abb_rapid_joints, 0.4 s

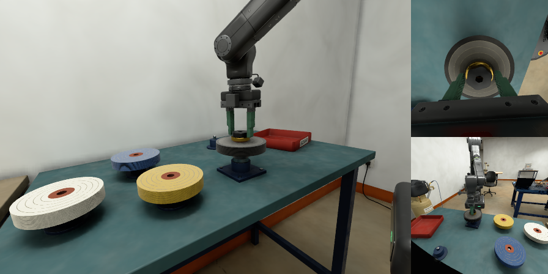R joints -11 31 93 0 56 -76, 516 21 130, 0 0 -100, -100 4 0, 58. Torso joints 443. Camera 201 490 243, 69 -69 -22, -72 -69 -5
MoveAbsJ [-11.0,31.3,92.9,-0.4,55.7,-76.3], vmax, fine, tool0;
g_MoveTo 57.9;
Set_torso [443.1];

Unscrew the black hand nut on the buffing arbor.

MoveAbsJ [-11.0,31.4,92.8,-0.3,56.1,-24.8], vmax, fine, tool0;
